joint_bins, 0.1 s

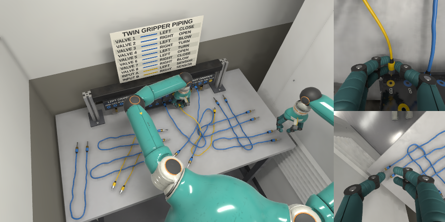R joints 134 69 -92 99 114 -91 -33, 498 -187 208, 0 -3 -100, 1 100 -3, 15, tips 0 -17 146, 12 15 146, -12 15 146. L joints 98 75 -75 89 90 -82 -17, 572 336 44, 7 6 -100, -60 80 0, 7, tips 0 17 145, 12 -6 146, -12 -7 147. Torso joints 406. Base. Camera -222 146 1128, 55 19 -82, 35 -94 2

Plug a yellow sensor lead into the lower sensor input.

128 128 128 128 128 128 128 30 128 128 128 128 128 128 128 128 128 128 127 128 125 128 128 122 0 128 128 128 128 128 128 128 128 128 128 128 128 128
